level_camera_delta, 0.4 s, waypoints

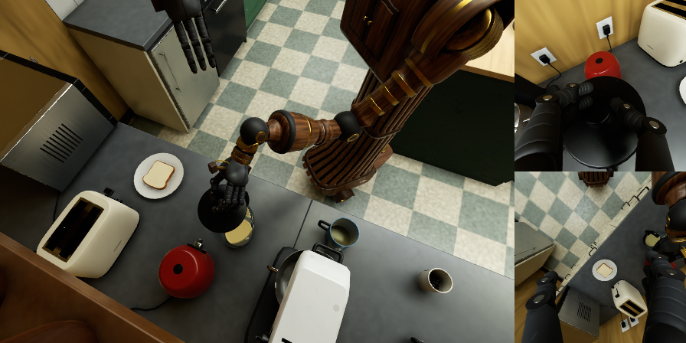R -181 438 554, 0 100 0, 35 0 -94, 126, tips 0 -75 145, 23 74 147, 0 74 147, -23 74 147. L -154 707 226, -49 59 -64, -62 29 73, 26, tips 0 24 144, 23 -19 145, 0 -19 145, -23 -34 148. Camera 974, -5 91 42, 100 6 0

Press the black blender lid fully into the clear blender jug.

R500500500 L522501469500497499485t500489497i500500500m500500500r500516497
